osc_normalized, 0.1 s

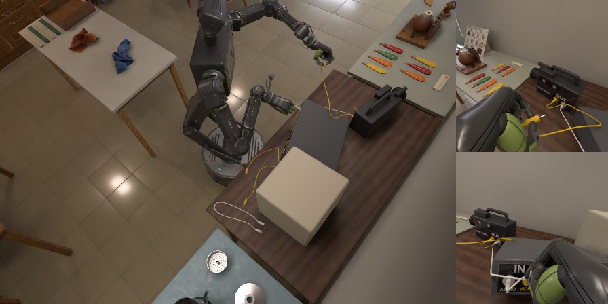R 432 -122 189, 50 27 -82, 77 -59 27, 0, tips 21 44 80, 18 44 123, 6 44 74, -10 40 66, -22 39 60. L 593 106 259, 15 -60 -79, -97 -26 0, 0, tips 17 -35 106, 19 -56 108, 7 -45 63, -10 -43 56, -22 -42 51. Base. Camera 395 -1108 1501, -18 46 -87, 98 13 -14

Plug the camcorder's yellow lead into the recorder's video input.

[-0.002, -0.140, 0.031, 0.083, 0.004, -0.049, 1.00, 0.000, 0.000, 0.000, -0.002, 0.007, 0.001, 0.000, 0.000, 0.000, 0.000, 0.000, 0.000, 0.000, 0.000, 0.000, 0.006, 0.012, -0.005, -0.006, 0.002, 0.000, 1.00, 0.000, 0.000, 0.000, 0.000, 0.000, 0.000, 0.000, 0.000, 0.000, 0.000, 0.000, 0.000, 0.000, 0.000, 0.000, 0.001, 0.002, 0.002]
